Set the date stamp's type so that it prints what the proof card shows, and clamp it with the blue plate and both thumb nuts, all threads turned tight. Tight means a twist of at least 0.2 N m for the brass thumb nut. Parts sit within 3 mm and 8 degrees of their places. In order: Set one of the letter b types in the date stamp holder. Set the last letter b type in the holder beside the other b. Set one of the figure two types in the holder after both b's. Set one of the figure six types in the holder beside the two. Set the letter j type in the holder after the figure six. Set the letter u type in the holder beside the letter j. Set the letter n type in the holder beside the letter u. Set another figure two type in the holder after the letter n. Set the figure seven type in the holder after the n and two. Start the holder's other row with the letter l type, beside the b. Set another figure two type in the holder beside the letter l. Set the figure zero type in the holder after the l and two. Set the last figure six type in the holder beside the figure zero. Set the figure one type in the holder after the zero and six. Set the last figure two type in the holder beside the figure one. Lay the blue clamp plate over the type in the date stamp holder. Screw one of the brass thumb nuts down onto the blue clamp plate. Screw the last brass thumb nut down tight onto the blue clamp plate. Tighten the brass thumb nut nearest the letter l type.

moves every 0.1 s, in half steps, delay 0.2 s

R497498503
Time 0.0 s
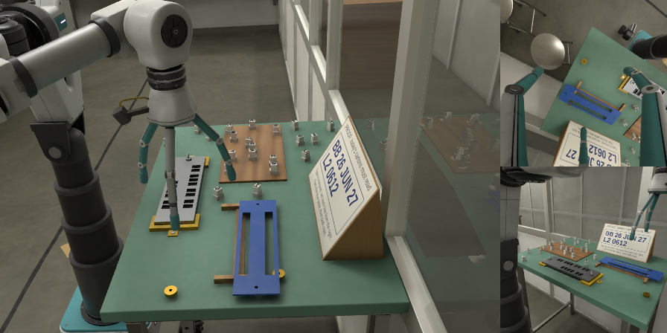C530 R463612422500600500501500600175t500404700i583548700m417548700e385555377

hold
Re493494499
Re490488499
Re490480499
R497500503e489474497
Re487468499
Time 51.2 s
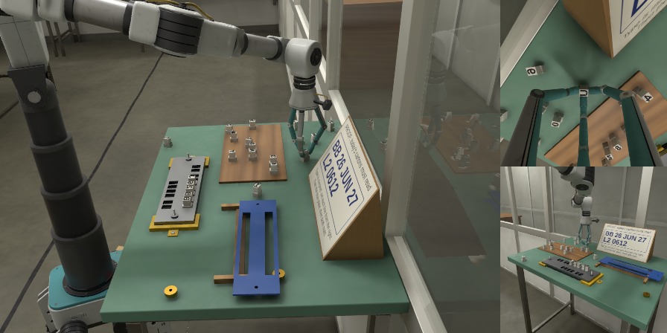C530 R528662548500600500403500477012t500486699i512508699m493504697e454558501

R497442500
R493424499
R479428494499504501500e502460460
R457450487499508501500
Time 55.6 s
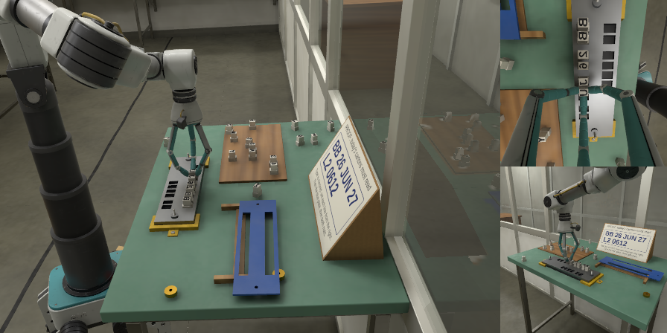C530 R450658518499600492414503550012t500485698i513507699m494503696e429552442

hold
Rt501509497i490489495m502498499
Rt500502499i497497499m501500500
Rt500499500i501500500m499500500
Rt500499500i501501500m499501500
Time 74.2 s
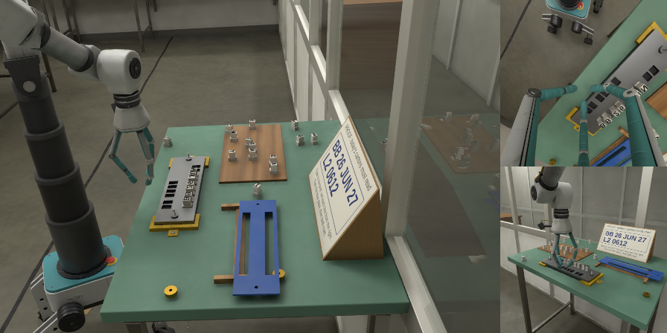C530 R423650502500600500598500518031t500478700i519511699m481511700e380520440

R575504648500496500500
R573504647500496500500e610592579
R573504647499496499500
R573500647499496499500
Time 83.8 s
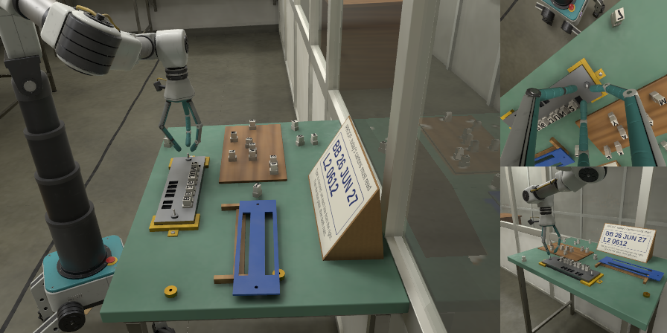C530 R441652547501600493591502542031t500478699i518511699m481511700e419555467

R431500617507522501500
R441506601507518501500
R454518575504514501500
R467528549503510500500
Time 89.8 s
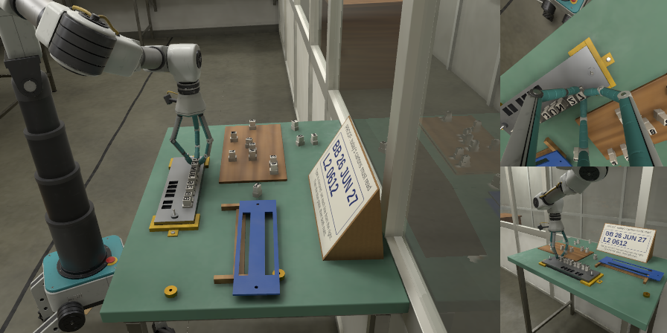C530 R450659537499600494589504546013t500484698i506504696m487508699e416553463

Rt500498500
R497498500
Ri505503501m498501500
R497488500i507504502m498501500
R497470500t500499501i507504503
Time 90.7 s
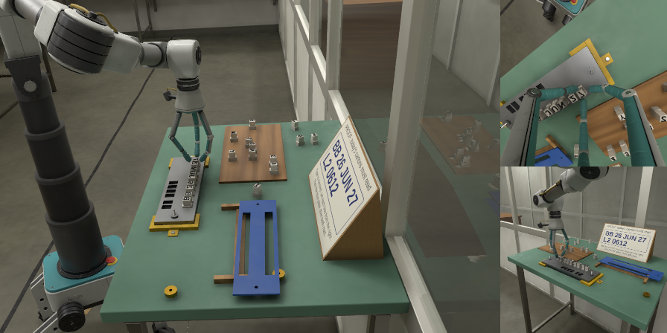C530 R450656537499600495589503546027t500480699i517509699m483510699e415551462

Ri501500500
hold
hold
hold
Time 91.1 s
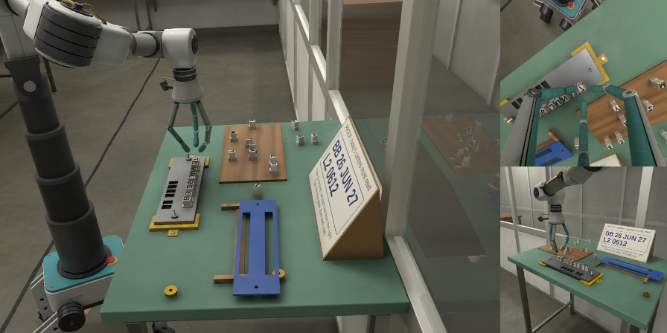C530 R450649537500600500589500546028t500479699i517510699m482510699e412547459

B504502500
B514508500
B528516500
B537521500
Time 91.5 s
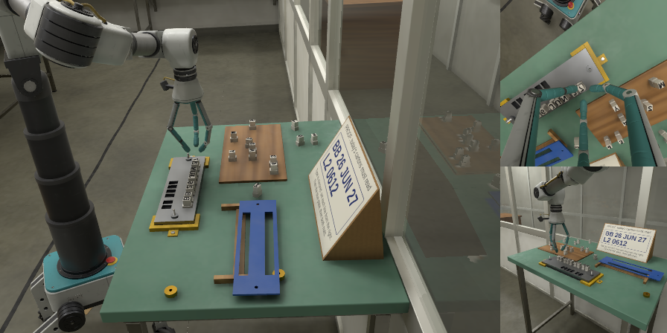C530 R450649537500600500589500546029t500479699i518510699m482510699e413547459

R499496513 B540523500
B535520500
B524513500
hold
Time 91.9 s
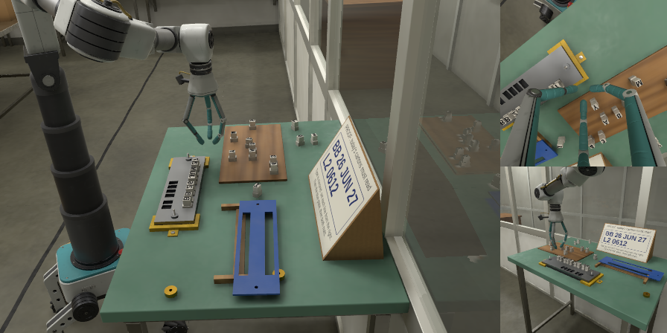C530 R460649551500600500589500547029t500479699i518510699m482510699e423548473

hold
hold
hold
hold
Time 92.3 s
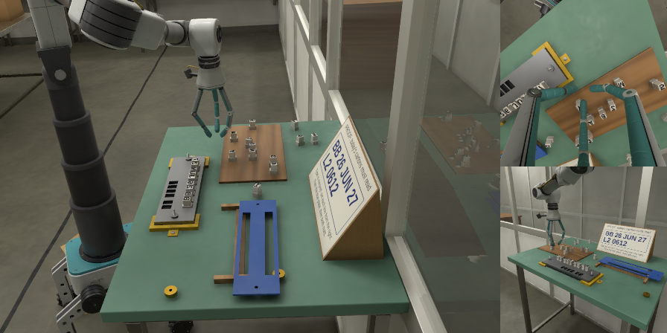C530 R463648558500600499589500547029t500479699i518510699m482510699e426547478

R497496506500500500500
hold
hold
hold
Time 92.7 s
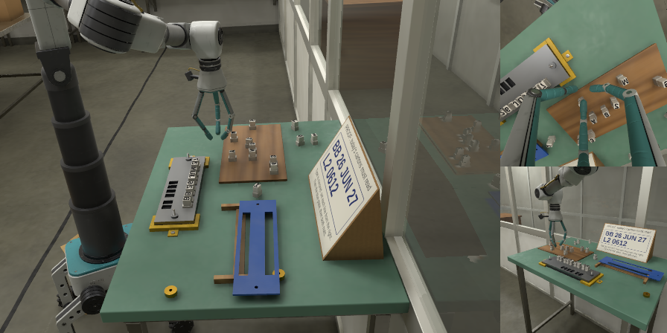C530 R464649556500600500589500546029t500479699i518510699m482510699e426547477

hold
hold
R515498514500492500500t500499500i501501500m499501500
R535502527500482500500
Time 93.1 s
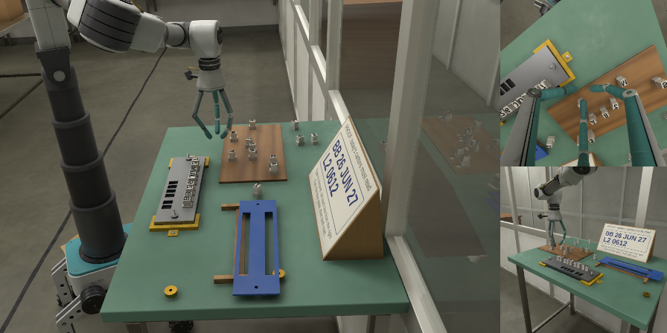C530 R464649556500600500589500546029t500479699i518510699m482510699e426547477

R565506551500466500500t500499500
R591508567500454500500
R613510582500444500500
R624510590499438499500e578532607
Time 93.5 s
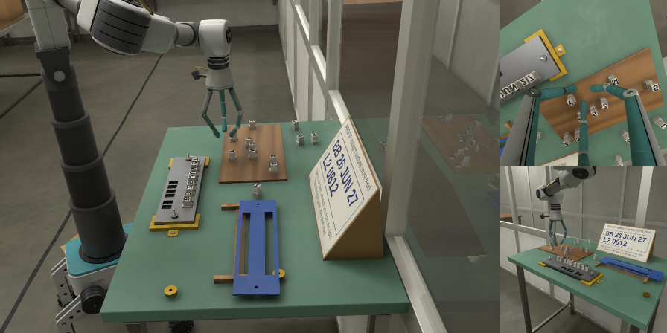C530 R472650562500600500582500558031t500478699i519511699m481511699e430550482

R630506595500434497500
R631500597500432497500
R631496597500432497500
R629496597500432497500
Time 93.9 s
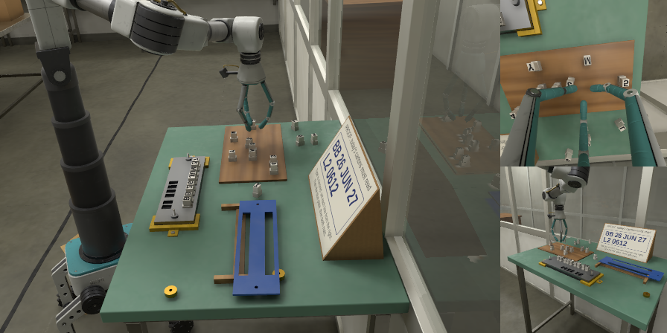C530 R494652577499600500554500584031t500478699i519511699m481511699e444556500

R618498587500438497500
R603502575500446497500e538502640
R577514556500460497500
R551524537500472497500
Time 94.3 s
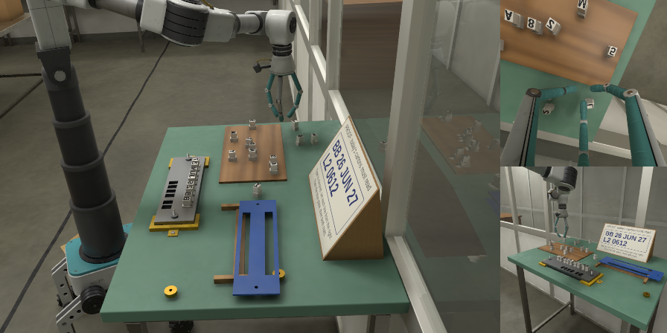C530 R515652592499600500521500598031t500478699i519511699m481511699e454559525

R526522519
R509510508500494497500
hold
hold
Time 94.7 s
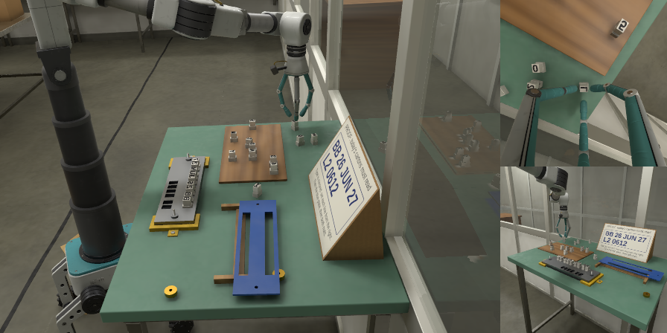C530 R526656601499600500501500600031t500478699i519511699m481511699e457560542

R496496499
R497500500
R497512500
R497526503500498500500
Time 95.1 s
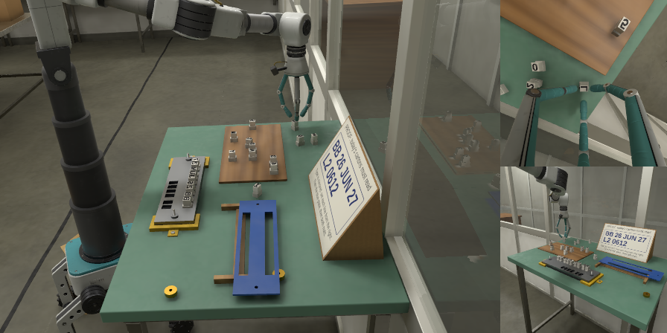C530 R526656601500600500501500600031t500478699i519511699m481511699e457560543

R497528503
R497520503t500503500i498499500m502499500
R496510502t500505500i496498500m504498500
Rt500505500i496498500m504498500
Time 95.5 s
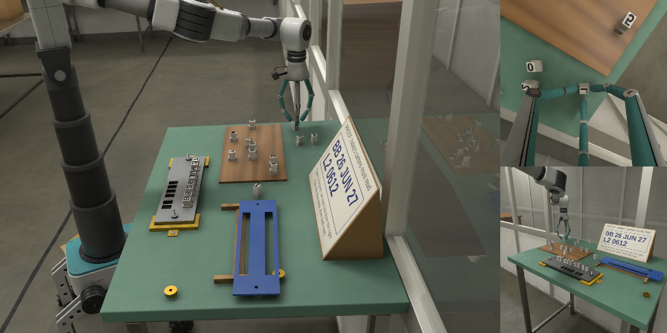C530 R527661601500600500500500600031t500478699i519511699m481511699e457562545

R497500500t500505500i496498500m504498500
R497498500i496498500m504498500
Rt500503499i497498499m503498499
Rt500508497i490493496m509495496
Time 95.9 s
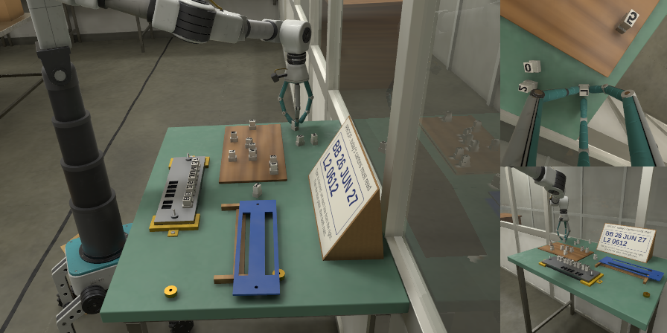C530 R526662601500600500500500600021t500484700i515509699m485509699e457563545

Rt500513495i484489493m515491494
R497494500t500513495i483487493m514492494
R497484500m510494496
R497470500t500508498i490490496m503498499
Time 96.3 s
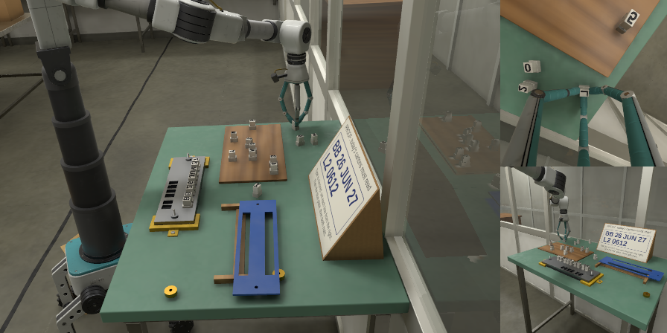C530 R526662601500600500500500600012t500487698i512510699m494504696e457563545

R496444502i491489496
R493424499
R483430486500496500500m504498498
R469450465500492500500e498472438
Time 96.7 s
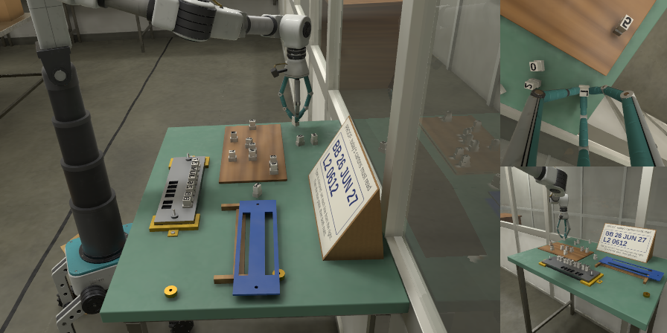C530 R526656601500600500500500600012t500486699i512509699m493504697e457561543

R447474439500484500500
R430488414500476500500
R414494393499472501500i491488496m504499499
R405496382499468501500
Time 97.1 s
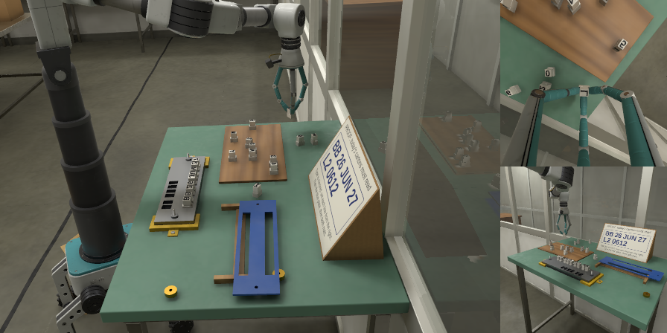C530 R521648594501600500493500600012t500486699i512509699m493504696e457556532

R400496378499466501500t500510496i489487494m506498498
R398498378499466501500t500512496i487486493m507496497e434470372
R396498377497466503500i485486493m508496497
R396498377497466503500t500513495i485485492m509495496
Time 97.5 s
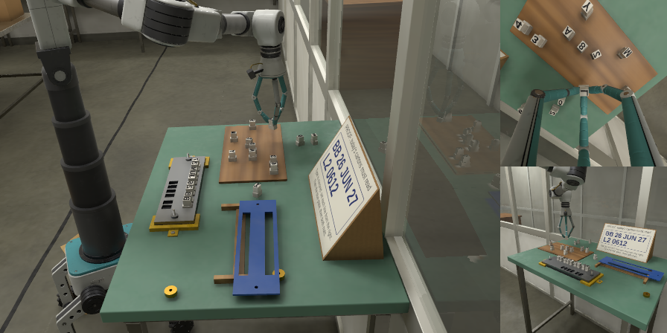C530 R507648576501600499476501597012t500486699i513508699m494504696e448554506

R396498377497466503500t500508497i491488495m503499499
R399496377499466501500m502499499
R398496378500466503500i490488495
R398498378499466501500
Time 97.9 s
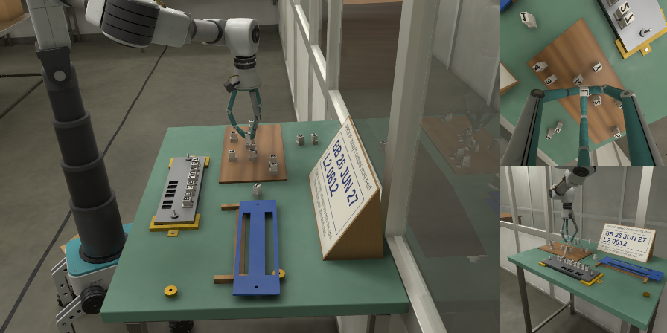C530 R487648550501600498454502589012t500486698i514508699m494504696e434547485

R396498377497466503500
R398498376497466503500
R399496377499466501500
R399496377499468501500e384434451
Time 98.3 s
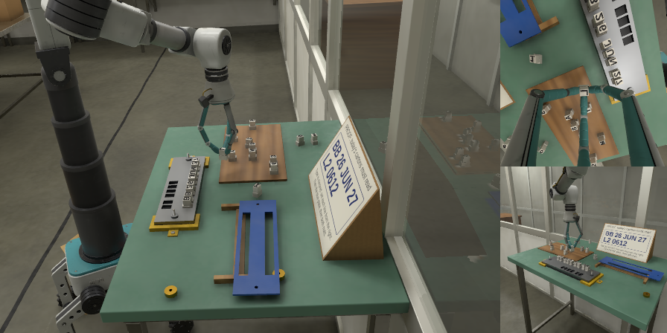C530 R469648528501600498436502577012t500486698i514508699m494504696e416538469

R399496377499468501500e387430462
R399498380500468503500e389434472
R406498389499468501500
R418500403499472501500
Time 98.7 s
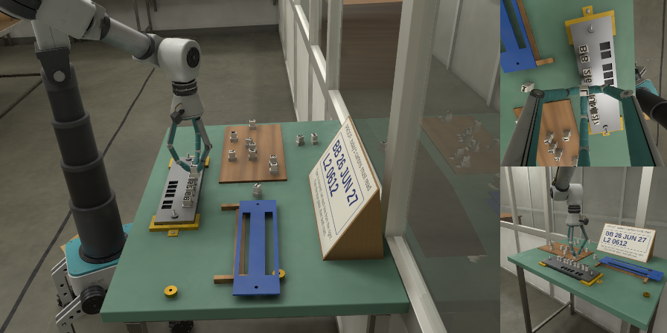C530 R454648508501600497424502565012t500486698i514508699m494504696e395525459

R439506428499480501500m501498500
R459514450499486501500
R478526474
R490534490
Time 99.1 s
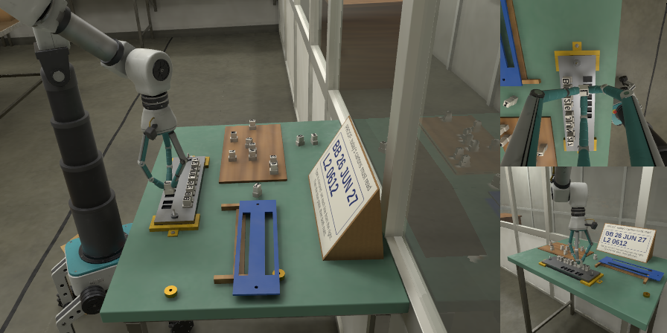C530 R438649489500600497413502550012t500486698i514508699m494504697e380514457

R496526499
hold
hold
hold
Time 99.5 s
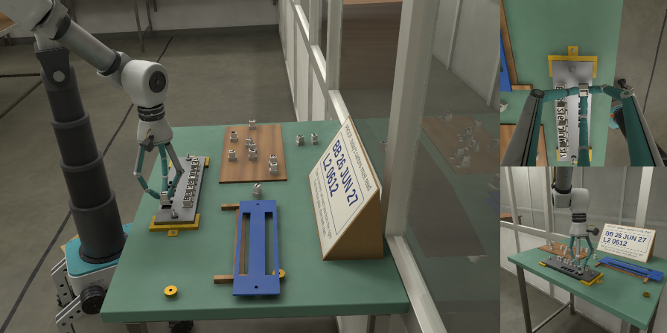C530 R436655487500600496412501548012t500486698i514508699m493504697e382515457

hold
Ri489488494
R500498503
R500498506
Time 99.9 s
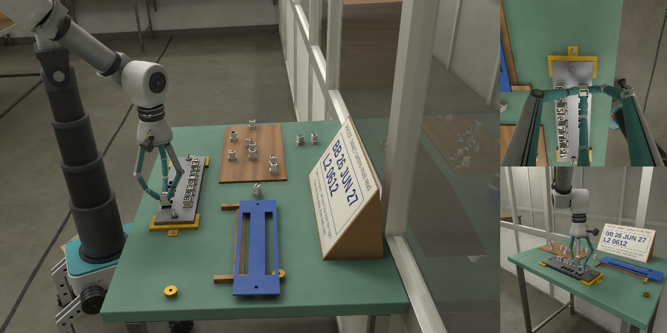C530 R436655487500600496412502548012t500486698i514508699m493504697e382515457

hold
hold
hold
R497498500t501510497i488487494m502499498
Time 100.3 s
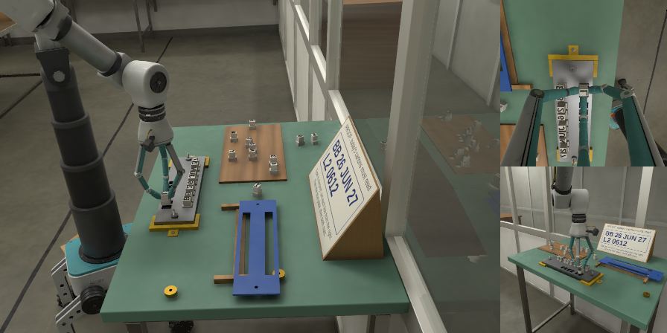C530 R437655487500600496412502548012t500486698i513507698m493504697e382515457

R497502500503504497500t501511497m503498498
R496506499504508496500t501511497
R497510500t501511497
R497510500t501511497
R499512501501502499500
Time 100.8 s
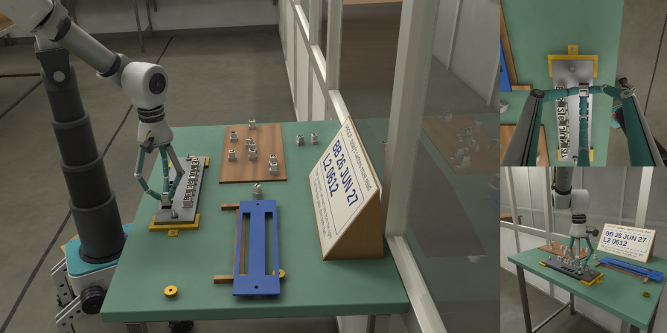C530 R437655487501600497413502549012t500486699i513507698m494504696e382515457

R497512500
R497512503
R497508503
Ri488486494m502499500
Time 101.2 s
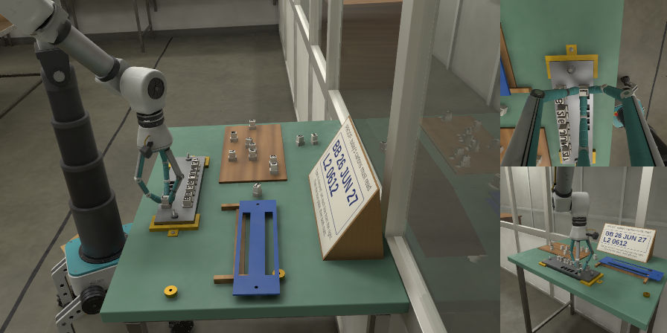C530 R437658487502600498414502551012t500486699i513507698m494504696e383516457

hold
hold
hold
Rt501512496i487486493m503498498
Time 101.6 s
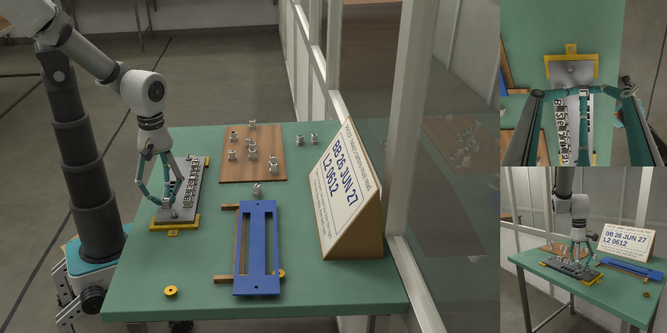C530 R437659487502600499414502551012t500486699i513507698m493504697e383517457

R497498500
Rt501512496i486485493
Rt501512496
Rt501512496
Rt501512496
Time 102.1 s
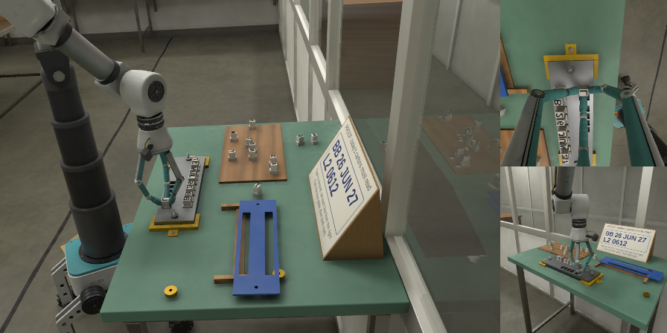C530 R437659487502600499414502551012t500486699i513507698m494504696e383517457

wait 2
Rt500506498i493492497m501499499
Rt500500501i500500501m500500501
Rt500499500i501500500m499501500
Rt500499500i501501500m499501500
Rt500498499i502500499m498501499
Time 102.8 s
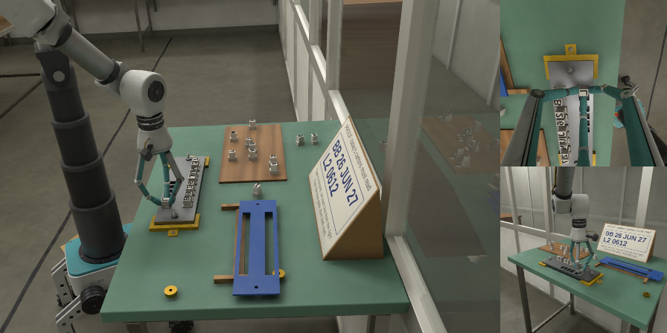C530 R437659487502600499414502551013t500485699i514508699m493504696e383517457

Rt500498500i502501500m497502500
Rt500498500i502501500
Rt500498500m496502501
R499488501t500498500m495503502e493500499
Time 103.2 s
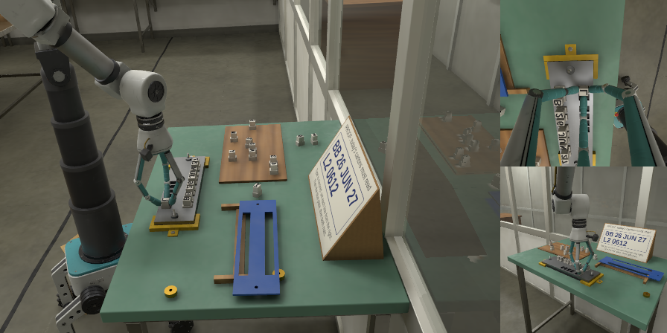C530 R437659487502600499414502551018t500482699i516509699m491505696e383517457

R499470501m494503502e480492498
R506458508t500498500i502501500m494503502
R520460522500502500500i502501501
R545470543500504500500m498502501
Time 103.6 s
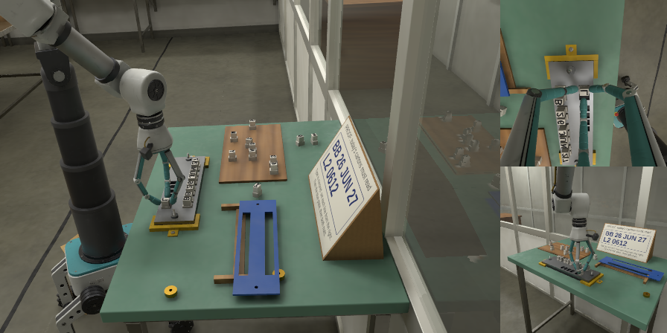C530 R437658487502600499414502551025t500480699i517510699m486508698e382516457

R572484563500506500500m499501501
R596492582500508500500
R610496596500508500500
R619498604500508500500
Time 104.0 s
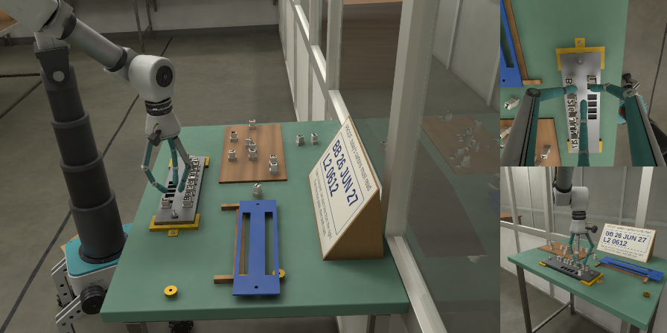C530 R444652493502600499415503553031t500478699i519511700m482511699e385517457

R622496607500510500500
R623496608500510500500
R622496607500510500500
R622496607500510500500
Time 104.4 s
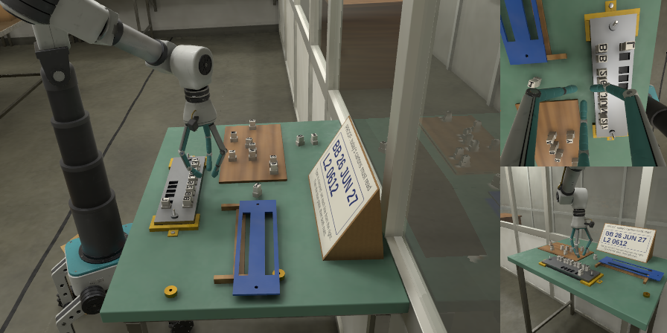C530 R461652508502600499418502557031t500478699i519511700m481511700e403530462

R622496607500510500500e607558579
R620496606500510500500e607548590
R622494607501510499500
R622494607501510499500
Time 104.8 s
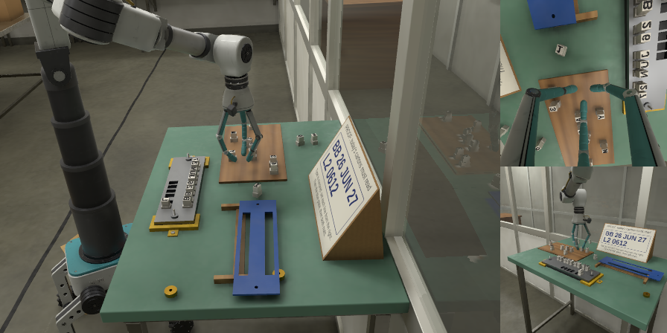C530 R486652529500600499422501563031t500478699i519511700m481511700e423542474

R620496606501510499500
R620496606499510499500
R620496606499510499500e583530648
R615496603500508497500e574524655
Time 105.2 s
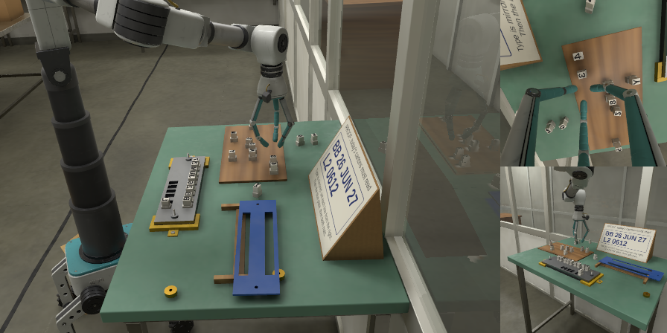C530 R509652548500600500426500567031t500478699i519511700m481511700e441550493

R603498592500508497500e559520655
R581506571500506497500e544520640
R557522551500506497500
R535524530
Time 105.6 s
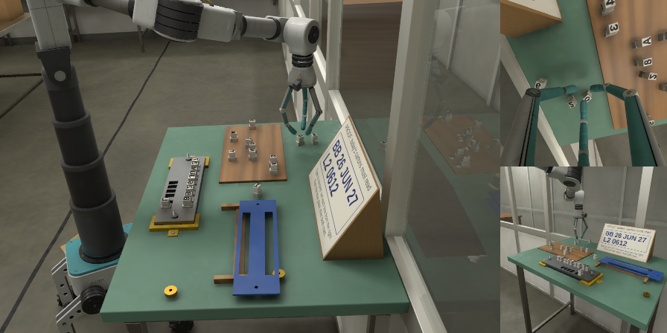C530 R530652566499600500430499571031t500478699i519511700m481511700e454554519

R515516514
hold
hold
hold
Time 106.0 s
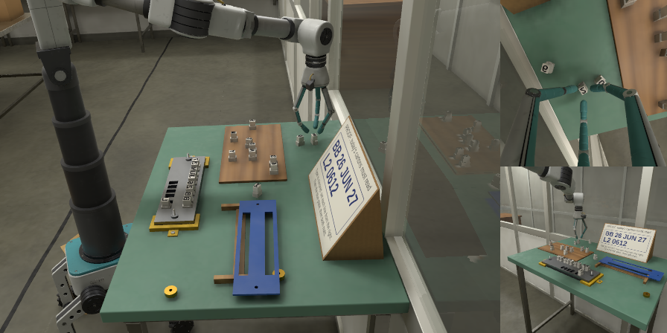C530 R538656573499600500432500573031t500478699i519511700m481511700e457558535

hold
hold
hold
R494494500
hold
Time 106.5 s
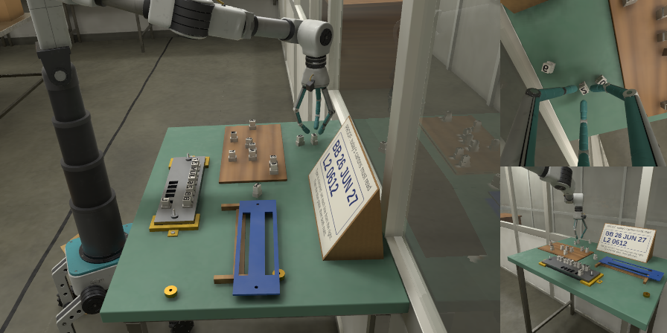C530 R539657573500600500432500573031t500478699i519511700m481511700e457558535

hold
hold
R496512502
R497526500
R496530502
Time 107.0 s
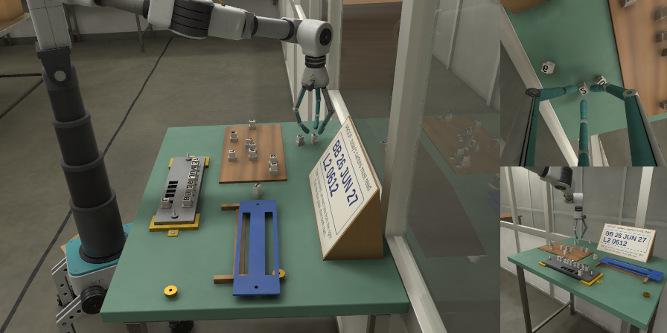C530 R538656573500600500432500573031t500478699i519511700m481511700e457558535

R496520502
R490508499
R483502498t500501501i497498500m503498500
Rt500504501i495497500m505497500
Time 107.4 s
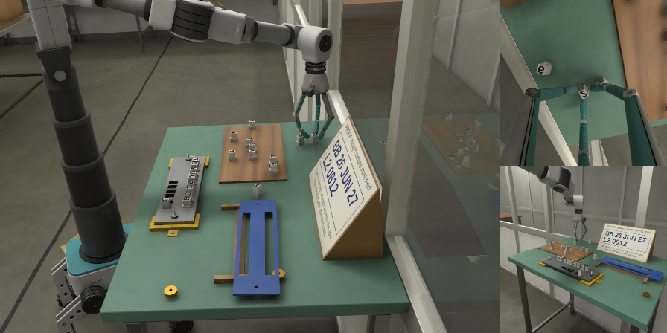C530 R538661573500600500432500573031t500478699i519511700m481511700e457560537

R490498499t500504500m505497500
Rt500506500i495497500m504497500
R496498502t500504499i496498499m504498499
Rt500509497i490494496m511494496
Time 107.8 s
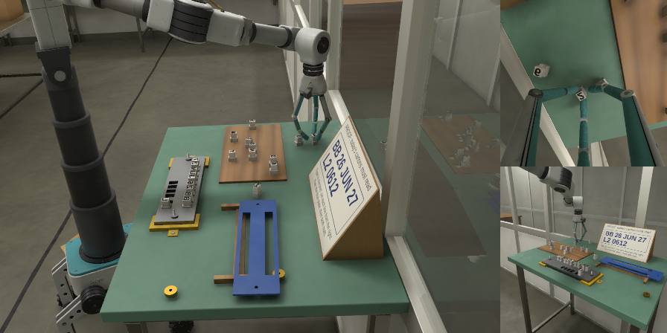C530 R537662573501600500432500573022t500482700i515508700m486508700e456560535

Rt500513495i485491493m517489492
Rt500514495i485492494m518486492
R496494502t500511496i491496496m513487493
R496484502t500508497i495498498m509488495
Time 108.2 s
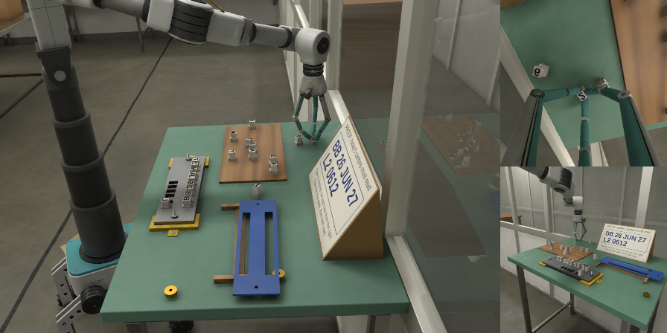C530 R537662573500600500432500573012t500486699i507504697m489509699e456561535

R496468502
R497442500
R494424497500502500500
R481428488499508501500e500462462
